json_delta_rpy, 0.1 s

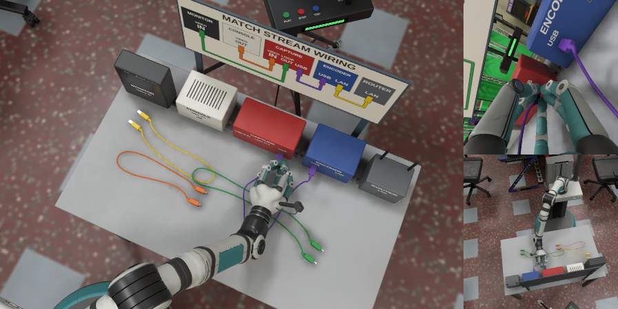R 801 -308 49, 97 5 -22, -22 43 -87, 12, tips 0 -14 145, 12 -4 144, 8 10 144, -6 13 144, -13 -6 145. Base. Camera 395 -352 1403, 27 13 -95, 43 -90 0

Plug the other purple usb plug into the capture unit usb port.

{"arm": {"grip": 0.01, "thumb": {"thumb_x": 0.0, "thumb_y": 6.4, "thumb_z": -4.2}, "index": {"index_x": -8.7, "index_y": 2.8, "index_z": -5.1}, "middle": {"middle_x": -6.1, "middle_y": -7.4, "middle_z": -5.0}, "ring": {"ring_x": 6.2, "ring_y": -6.8, "ring_z": -5.3}, "little": {"little_x": 9.8, "little_y": 2.9, "little_z": -6.0}}}
